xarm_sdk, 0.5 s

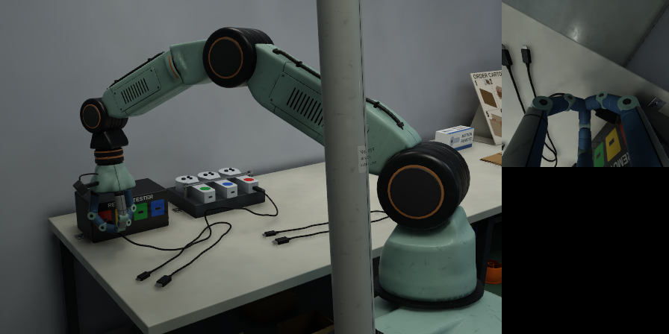R 527 279 50, -15 1 -99, 99 -6 -15, 0, tips 0 -5 133, 7 2 134, -6 2 133. Base. Camera -528 681 525, 78 -56 -29, -58 -82 1
arm.set_servo_cartesian([526.8, 278.9, 49.9, -171.3, 0.0, 86.6])
arm.set_gripper_position(0)
arm.move_thumb(0.0, -5.4, 132.6)
arm.move_index(7.0, 2.3, 133.7)
arm.move_middle(-6.1, 2.5, 133.2)
base.move(0.0, 0.0, 0.0)

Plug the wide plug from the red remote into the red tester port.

arm.set_servo_cartesian([529.6, 279.6, 51.3, -170.5, -5.7, 86.6])
arm.set_gripper_position(189)
arm.move_thumb(0.0, 17.6, 108.7)
arm.move_index(-24.0, -13.5, 93.9)
arm.move_middle(23.9, -13.5, 95.2)
base.move(0.3, 0.0, 0.0)
